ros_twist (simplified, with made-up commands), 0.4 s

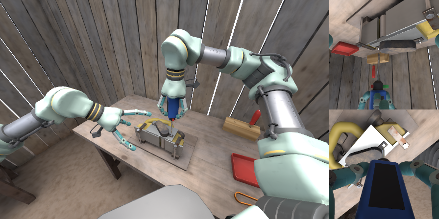R 437 -197 278, 0 2 -100, -83 56 1, 40, tips 0 -29 145, 26 16 146, -22 13 145. L 456 -40 225, 0 -70 -71, 86 36 -35, 142, tips 0 82 147, 71 -41 147, -71 -41 147. Base. Head -21 36. Camera 108 -33 561, 75 -29 -59, -36 -93 0

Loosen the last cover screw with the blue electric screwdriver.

right_twist: {linear: {x: 0.000, y: 0.000, z: -0.006}, angular: {x: 0.00, y: 0.00, z: 0.00}}
right_gripper: {position: 0.026}
right_thumb: {thumb_x: 0.000, thumb_y: 0.000, thumb_z: 0.000}
right_index: {index_x: 0.000, index_y: 0.000, index_z: 0.000}
right_middle: {middle_x: 0.000, middle_y: 0.000, middle_z: 0.000}
left_twist: {linear: {x: 0.000, y: 0.000, z: 0.000}, angular: {x: 0.00, y: 0.00, z: 0.00}}
left_gripper: {position: 0.142}
left_thumb: {thumb_x: 0.000, thumb_y: 0.000, thumb_z: 0.000}
left_index: {index_x: 0.000, index_y: 0.000, index_z: 0.000}
left_middle: {middle_x: 0.000, middle_y: 0.000, middle_z: 0.000}
cmd_vel: {linear: {x: 0.000, y: 0.000}, angular: {z: 0.000}}
head: {pan: 0.00, tilt: 0.00}
